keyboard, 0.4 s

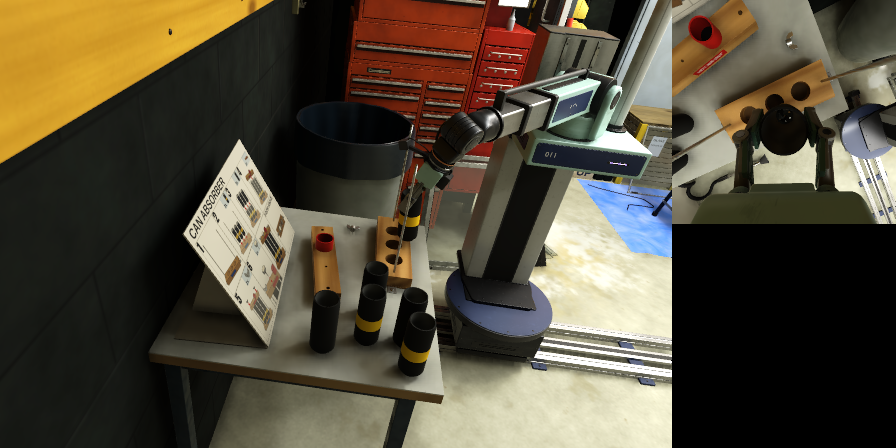R 240 568 1005, -32 92 20, 48 -3 88, 51. Camera 731, 5 54 84, 100 -9 0

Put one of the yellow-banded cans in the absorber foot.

> a9 f4 w36 i1 e10 j3 x10
